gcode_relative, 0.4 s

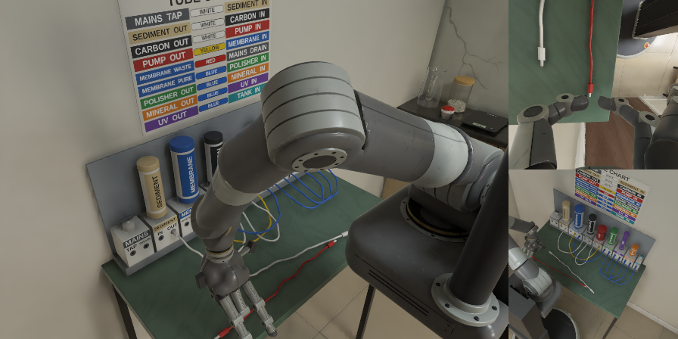R 337 323 951, -7 -1 -100, -100 -3 7, 13, tips 0 -19 158, 30 124 157, 0 17 160, -30 125 157. Base. Camera -139 623 1715, 65 -53 -55, -63 -78 0

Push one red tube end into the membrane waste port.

G91 G1 X-0.3 Y-4.9 Z-19.1 A0.0 B0.0 C0.0 S13.6
